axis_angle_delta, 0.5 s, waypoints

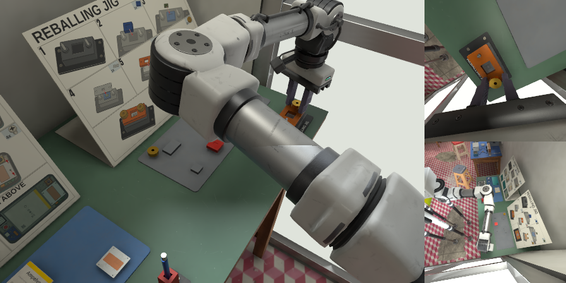R 494 -446 49, 0 -1 -100, 93 -37 0, 30. Base. Camera 397 196 546, 31 -62 -72, -88 -48 3

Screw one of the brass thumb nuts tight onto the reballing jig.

position: -0.1 0.0 0.0; rotation: 0.00 0.01 1.00 69.1
base: 0.0 0.0 0.0
